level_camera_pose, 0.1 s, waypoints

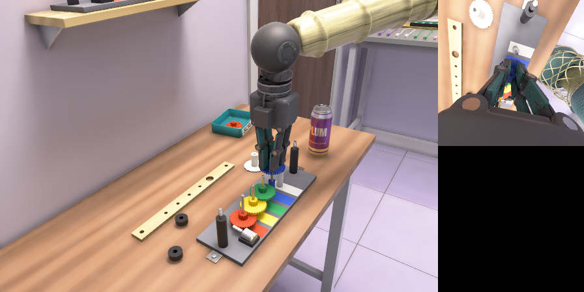R 91 381 597, 0 100 0, 79 0 -61, 13. Camera 488, -3 50 87, 100 6 0
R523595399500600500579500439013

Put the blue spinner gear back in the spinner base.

R523596399500600500579500439000
